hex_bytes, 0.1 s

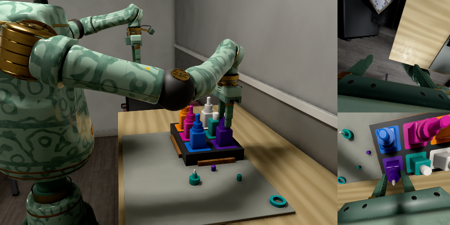R 174 318 830, 0 100 0, -23 0 97, 37. L -158 196 1328, 1 100 0, 24 0 -97, 110. Base. Camera 449, -1 33 94, 100 2 0

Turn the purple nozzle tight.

8027FA7F98018047ECE03800800800800800800000800800800
